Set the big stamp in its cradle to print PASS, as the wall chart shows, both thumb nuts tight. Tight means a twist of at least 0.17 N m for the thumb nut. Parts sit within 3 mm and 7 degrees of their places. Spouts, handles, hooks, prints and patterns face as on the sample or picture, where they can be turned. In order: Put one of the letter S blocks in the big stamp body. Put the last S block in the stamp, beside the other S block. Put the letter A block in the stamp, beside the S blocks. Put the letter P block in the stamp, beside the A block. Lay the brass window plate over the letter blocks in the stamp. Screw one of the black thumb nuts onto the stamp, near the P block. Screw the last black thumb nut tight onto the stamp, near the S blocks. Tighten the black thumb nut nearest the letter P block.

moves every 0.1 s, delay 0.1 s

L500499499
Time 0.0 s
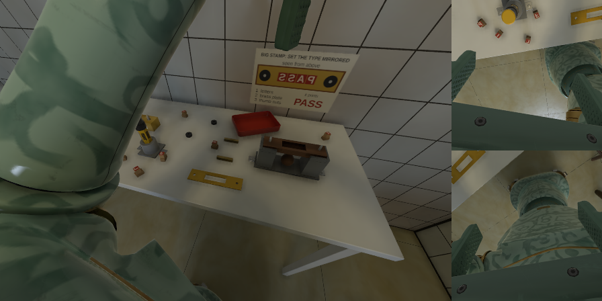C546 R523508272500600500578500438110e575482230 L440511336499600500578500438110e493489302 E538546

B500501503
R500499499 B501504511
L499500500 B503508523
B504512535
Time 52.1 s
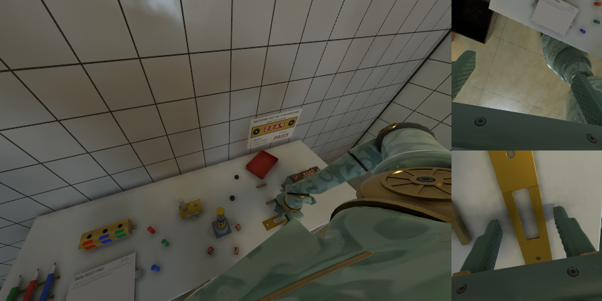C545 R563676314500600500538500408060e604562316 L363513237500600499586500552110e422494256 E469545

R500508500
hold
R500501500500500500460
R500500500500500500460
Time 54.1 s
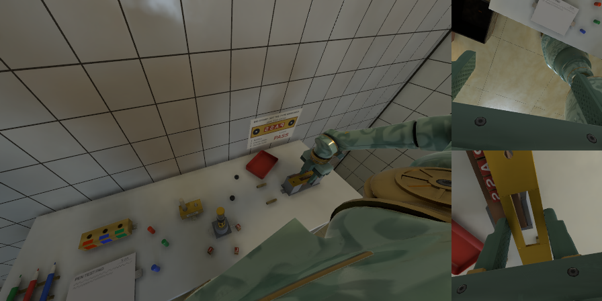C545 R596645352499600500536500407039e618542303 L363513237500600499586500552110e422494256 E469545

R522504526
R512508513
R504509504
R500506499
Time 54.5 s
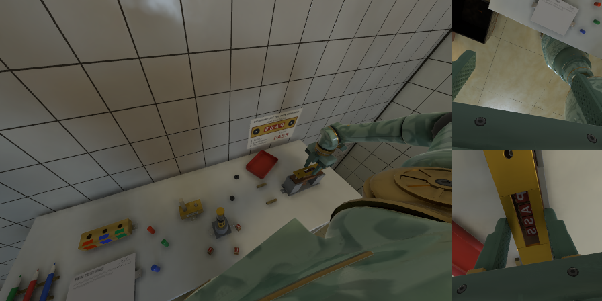C545 R602648359500600500536500407039e616545307 L363513237500600499586500552110e422494256 E469545

hold
hold
hold
R500502500
R500505500
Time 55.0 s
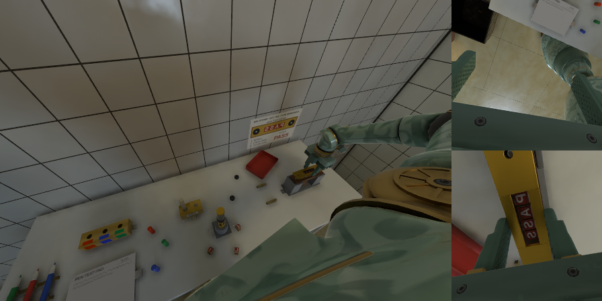C545 R602649359500600500536500407039e615546307 L363513237500600499586500552110e422494256 E469545

R500505499
R500505499500499500500
R500505499
R500505500
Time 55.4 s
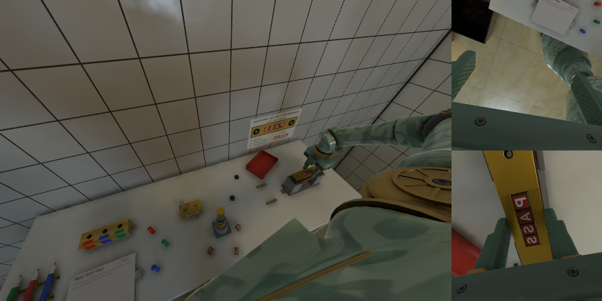C545 R602652359500600500537500407039e614547308 L363513237500600499586500552110e422494256 E469545

R500505500
R500506500
R499506499
R499504499
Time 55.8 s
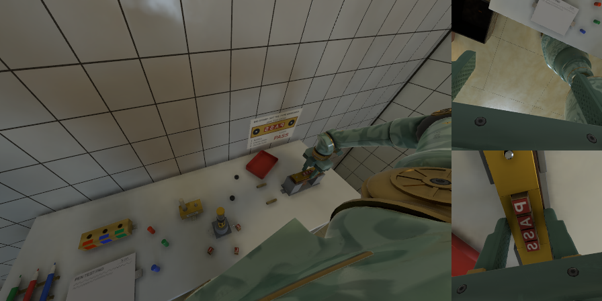C545 R602655359500600500537500407039e613548310 L363513237500600499586500552110e422494256 E469545

R500502499
R500502499500500500500
hold
hold
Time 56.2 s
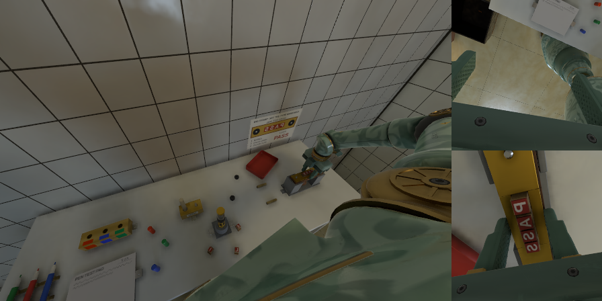C545 R602655359500600500537500407039e613548310 L363513237500600499586500552110e423494256 E469545

R500502500500500500517
hold
hold
hold
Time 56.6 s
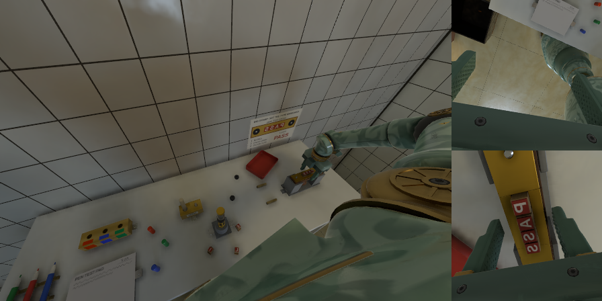C545 R602655359500600500537500407056e613548310 L363513237500600499586500552110e422494256 E469545

R500498499
R500491499
R497483499500500500486
R483477496
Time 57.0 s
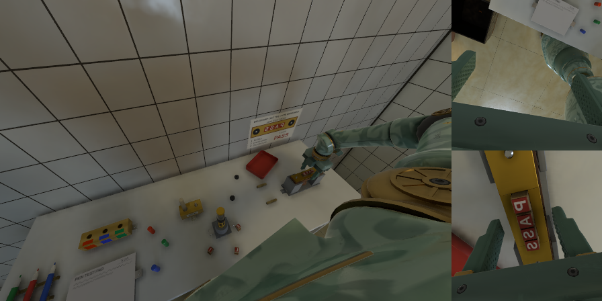C545 R601652359500600500537500407042e614547308 L363513237500600499586500552110e422494256 E469545

R466475492
R452485489
R444497488
R440506488
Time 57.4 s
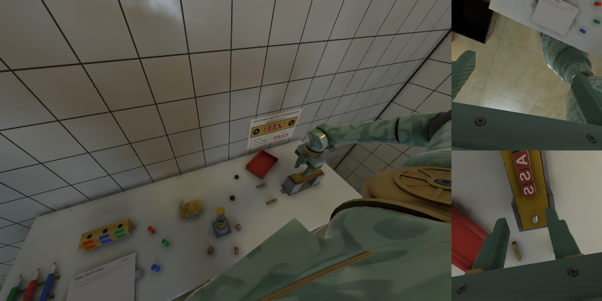C545 R582646355501600501537500407042e615546309 L363513237500600499586500552110e422494256 E469545

R441510488e481512523
R442512487
R442513488
R442516486
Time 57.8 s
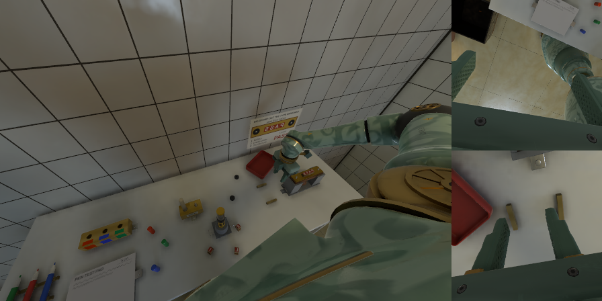C545 R557651350501600500537500407042e605552319 L363513237500600499586500552110e422494256 E469545

R442516487
R443517488
R443519488
R443519488
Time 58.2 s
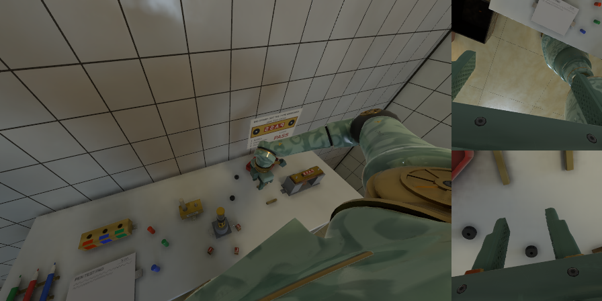C545 R532659344501600500537500407042e588561328 L363513237500600499586500552110e422494256 E469545

R445519488
R450519489
R460518491
R477517495
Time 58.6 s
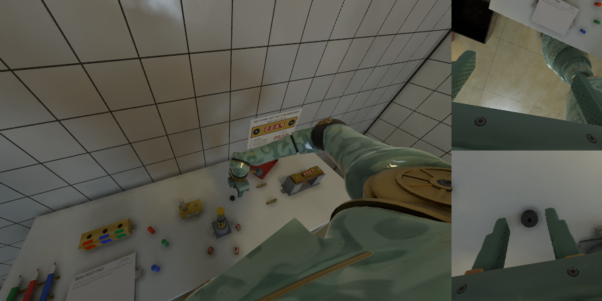C545 R511667340501600500537500407042e570571332 L363513237500600499586500552110e423494256 E469545

R492516498
R500510499
R501503500
hold
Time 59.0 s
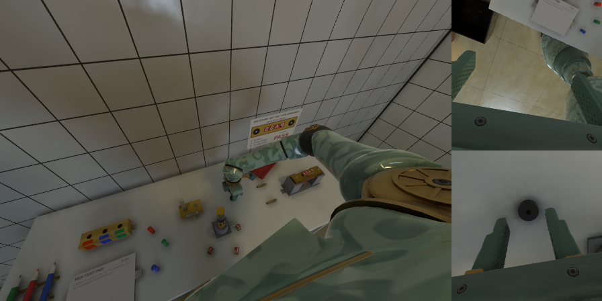C545 R509672339500600500537500407042e566574332 L363513237500600499586500552110e422494256 E469545

hold
R501505499
R502510499
R502512499
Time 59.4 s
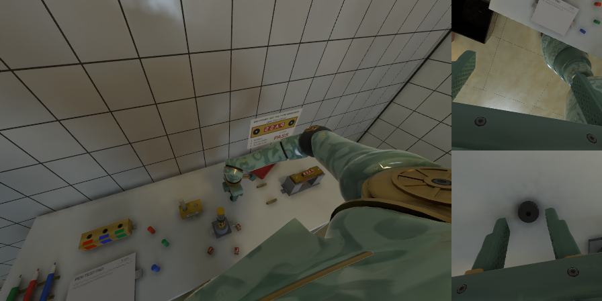C545 R509674339500600500537500407042e566575331 L363513237500600499586500552110e422494256 E469545

R501510499
R500509499
R500508499500500500460
R500504500500500500460
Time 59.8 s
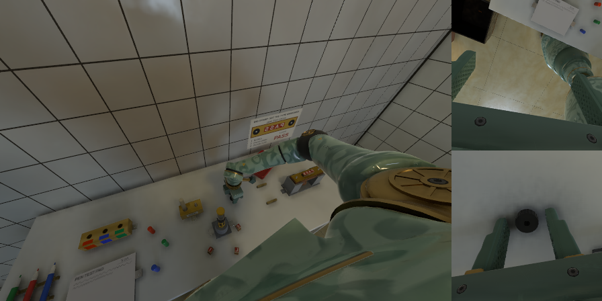C545 R510678339500600500537500407033e565578330 L363513237500600499586500552110e423494256 E469545

R500501500500500500467
hold
R500498500
R500490500
R503481501
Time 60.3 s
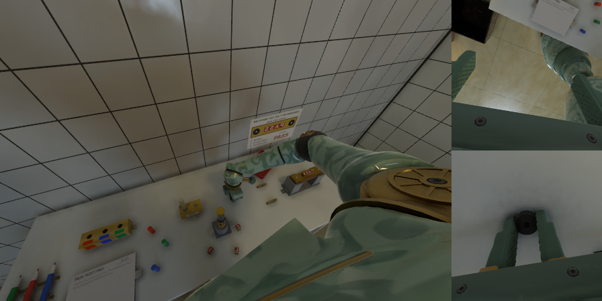C545 R510678339500600500537500407022e565577330 L363513237500600499586500552110e423494256 E469545

R517474506500497500500
R533472511500494500500
R547474516500491500500
R555478519499490500500
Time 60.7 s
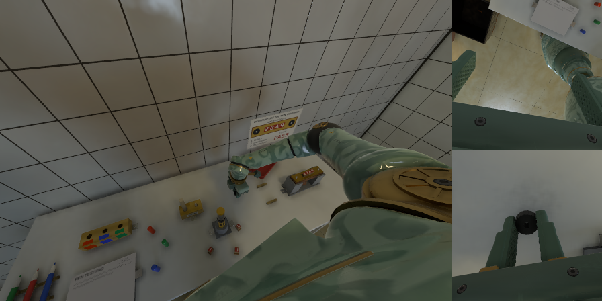C545 R519667342500600501543501410022e579567331 L363513237500600499586500552110e423494256 E469545

R558480521499489500500
R558481521500489500500
R558481521500489499500
R559481521500489499500
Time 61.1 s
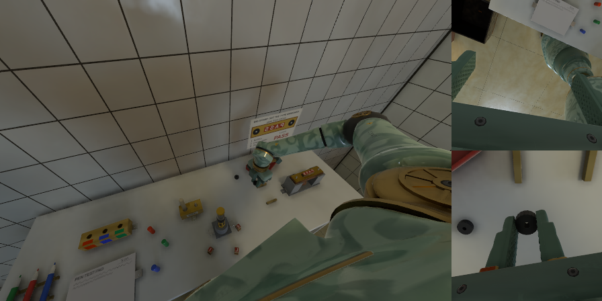C545 R544658351499600500557500418022e596557325 L363513237500600499586500552110e422494256 E469545

R559481521500489500500
R558481521500489500500
R559483519500489499500
R559484518500489499500
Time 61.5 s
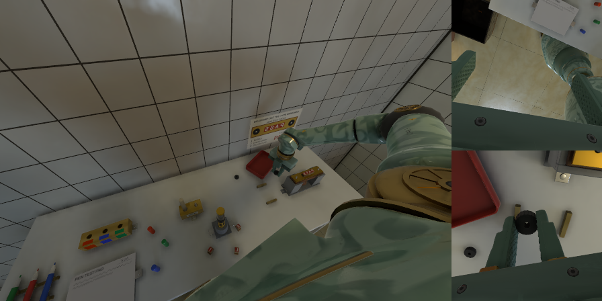C545 R569650361500600500569500428022e607550317 L363513237500600499586500552110e422494256 E469545

R561487515500489500500
R563491511500488500500
R564496507501488500500
R563498504501488499500
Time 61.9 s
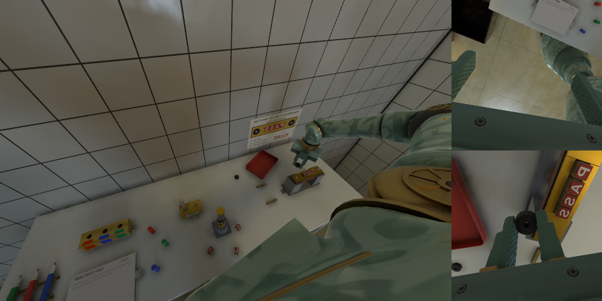C545 R596646366499600500580500440022e613547311 L363513237500600499586500552110e422494256 E469545

R556499503500490499500
R545501502500492499500
R527506501500495500500
R511510500
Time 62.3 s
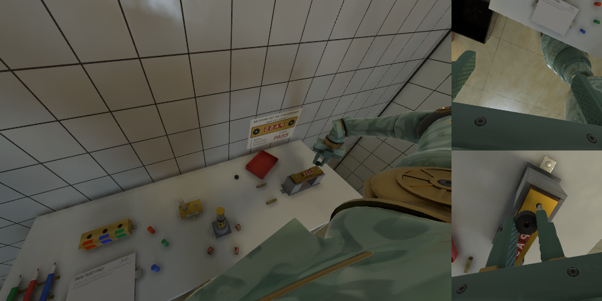C545 R618646368500600500587500452022e613548310 L363513237500600499586500552110e422494256 E469545

R502508500500499499500
hold
hold
hold
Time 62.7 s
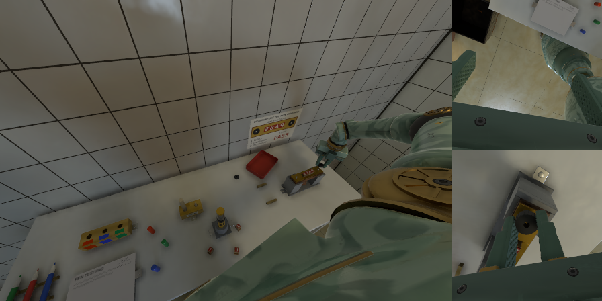C545 R619648368500600500588500453022e612549311 L363513237500600499586500552110e422494256 E469545

R499500497
R498500495
R497501494
R497502495
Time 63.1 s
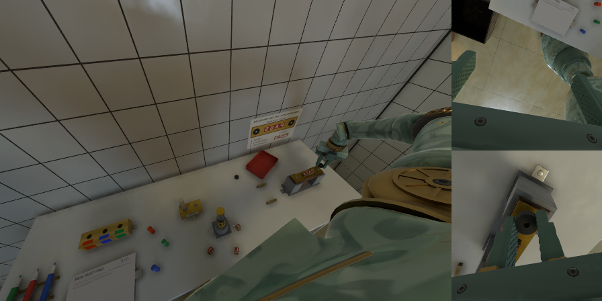C545 R618649367500600500588500453022e613548310 L363513237500600499586500552110e422494256 E469545

R498503496
R499503497
R499504498
R500504499
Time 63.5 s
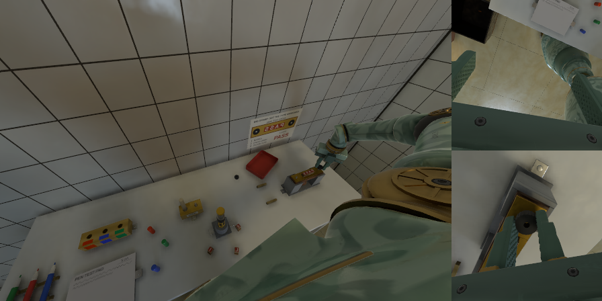C545 R617650365500600500588500453022e613548310 L363513237500600499586500552110e422494256 E469545

R500504500
R500504500
R500505500
R500504500500502500500
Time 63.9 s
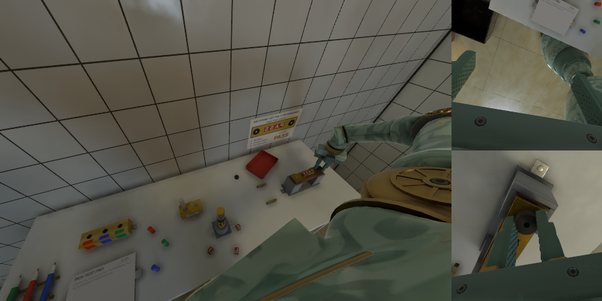C545 R617652365500600500588500453022e612550311 L363513237500600499586500552110e422494256 E469545

R500502500500514500500
R500501500500529500500
R500501500500544501500
R500501500500554501500
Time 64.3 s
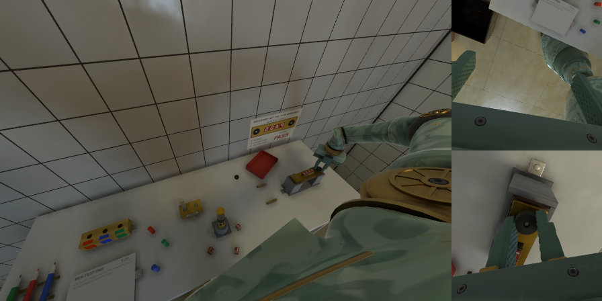C545 R618653365500600500571500429022e612550312 L363513237500600499586500552110e423494256 E469545

R500501500500559501500
R500501500500560501500
R500501500500560501500
R500501500500560501500
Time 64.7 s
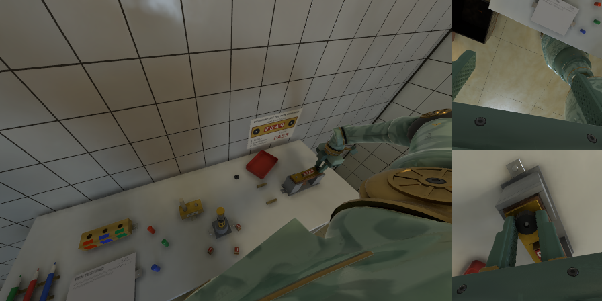C545 R618653365501600500492500400022e612550311 L363513237500600499586500552110e423494256 E469545

R500501500500561501500
R500501500500561501500
R500501500500560501500
R500501500500560501500
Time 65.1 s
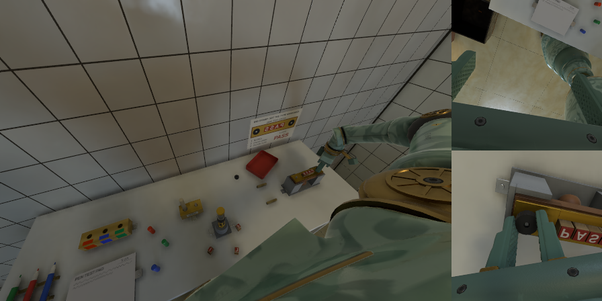C545 R618653365501600500417500444022e612550311 L363513237500600499586500552110e423494256 E469545

R500501500500561501500
R500501500500560501500
R500501500500560501500
R500501500500560502500
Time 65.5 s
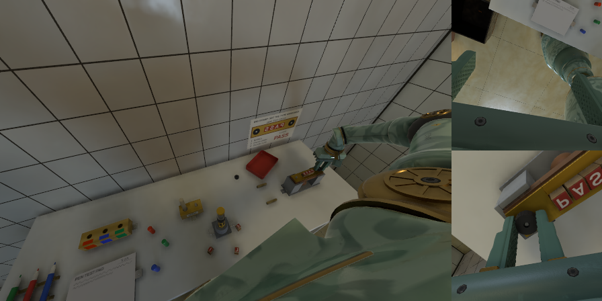C545 R618653365501600500404501528022e612550311 L363513237500600499586500552110e423494256 E469545

R500501500500561502500
R500501500500560501500
R500501500500560501500
R500501500500561502500
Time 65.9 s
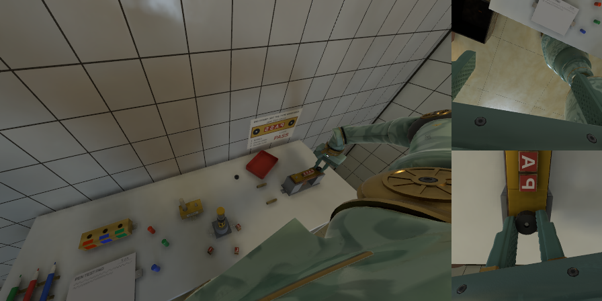C545 R618653365501600500462501592022e612550311 L363513237500600499586500552110e423494256 E469545

R500501500500561502500e499498502
R500501500500560501500
R500501500500560501500
R500501500500560501500
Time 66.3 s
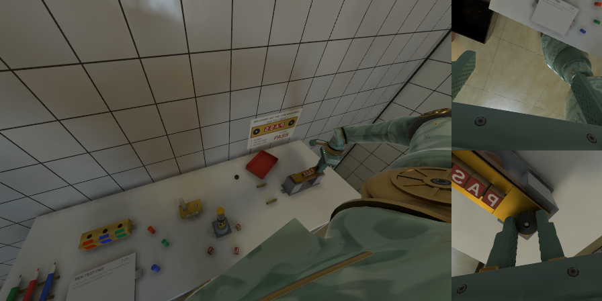C545 R618653365500600500548500588022e612550312 L363513237500600499586500552110e423494256 E469545

R500501500500560501500
R500501500500559500500
R500500500500550500500
R500500500500538500500
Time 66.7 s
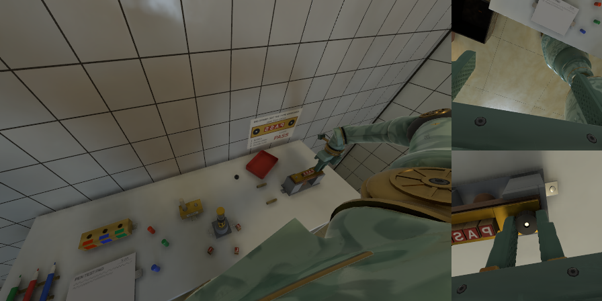C545 R618653365500600499598500521022e612550312 L363513237500600499586500552110e422494256 E469545

R500500500501522500500
hold
hold
hold
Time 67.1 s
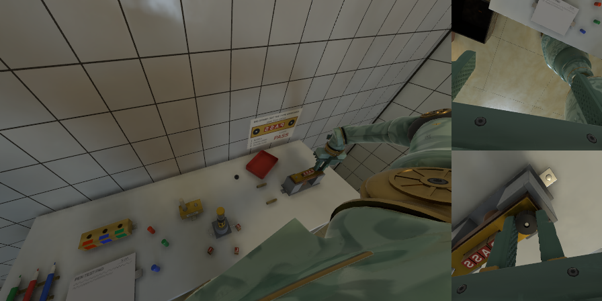C545 R617653365500600500600500494022e612550311 L363513237500600499586500552110e422494256 E469545

R500500500500500500511
hold
hold
hold
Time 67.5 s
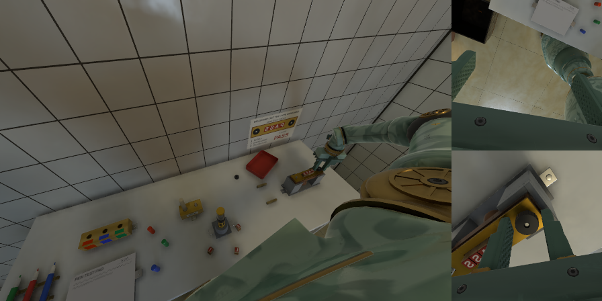C545 R617653365500600500600500494033e612550311 L363513237500600499586500552110e422494256 E469545

R500500499501492500500
R500500499501479500500
R500499500500464500500
R501499500500450499500
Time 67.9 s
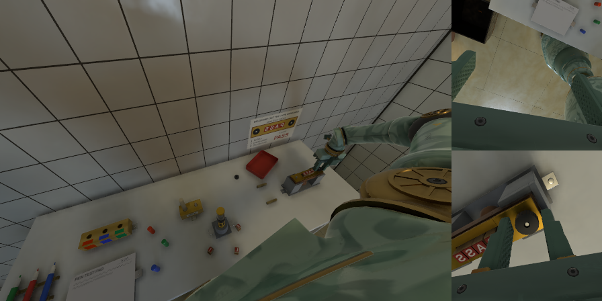C545 R617653365500600500597500524033e612550311 L363513237500600499586500552110e422494256 E469545

R501500499500443499500
R500500499500441500500
R500499500501440500500
R500499500501440499500
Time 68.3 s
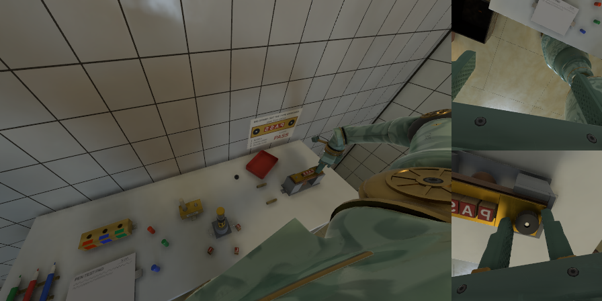C545 R618653365500600500545500589033e612550311 L363513237500600499586500552110e422494256 E469545

R500500500501441499500
R500500500500440500500
R501500500500440500500
R500499500501440499500
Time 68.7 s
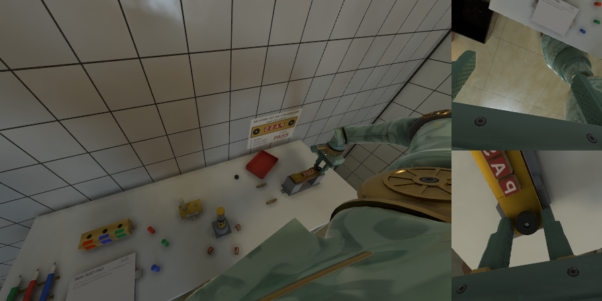C545 R618653365500600500459500591033e612550311 L363513237500600499586500552110e422494256 E469545

R500499500501440499500
R500499500501440499500e499498503
R500500500500440500500
R500499500500441500500
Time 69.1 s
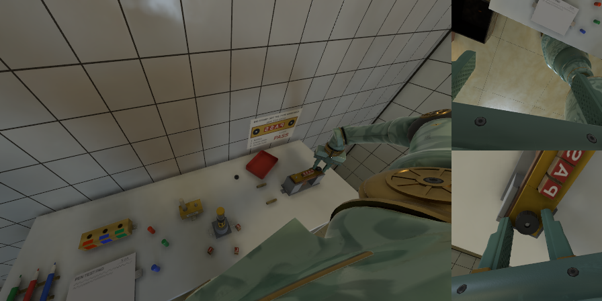C545 R618653365500600500403500525033e612550312 L363514237500600499586500552110e422494256 E469545

R500500499500441500500
R500500500501440500500
R499500500501440500500
R499499500501440499500
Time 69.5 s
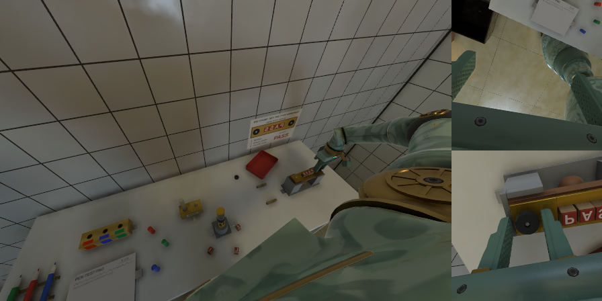C545 R617653365500600500420500441033e612550312 L363514237500600499586500552110e422494256 E469545

R500499499501440499500
R500499500500441500500
R500500499500441500500
R500500499501440499500
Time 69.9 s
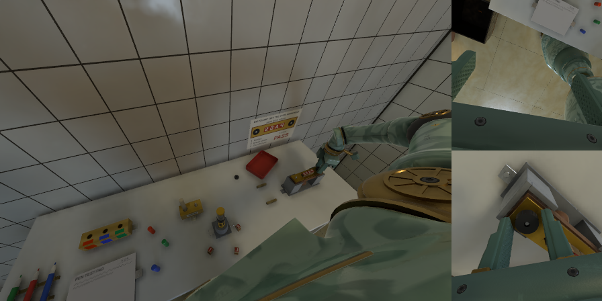C545 R617653365500600500495500400033e612551311 L363514237500600499586500552110e422494256 E469545

R500499500501440499500
R501499500500440499500
R500500499500446500500
R500500499500456500500
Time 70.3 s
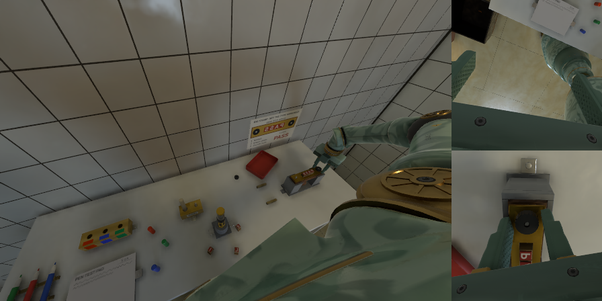C545 R617653365500600500573500431033e612551311 L363514237500600499586500552110e422494256 E469545

R500499500500471500467
R500499500500487500500
hold
hold
